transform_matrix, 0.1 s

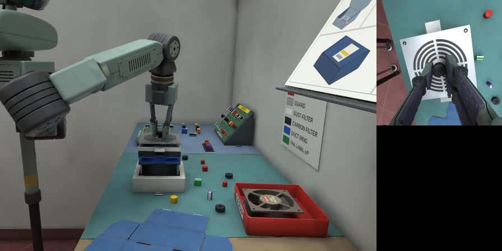R 568 -21 167, -3 21 -98, 98 -18 -7, 20. Base. Camera 592 -880 366, 7 98 -21, 100 -6 3
matrix: 0.193 0.981 -0.028 0.568 0.961 -0.183 0.209 -0.021 0.200 -0.068 -0.978 0.167; gripper: 0.020
base: 0.000 0.000 0.000

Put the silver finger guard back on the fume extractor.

matrix: 0.193 0.981 -0.027 0.568 0.960 -0.184 0.209 -0.022 0.200 -0.067 -0.977 0.158; gripper: 0.010
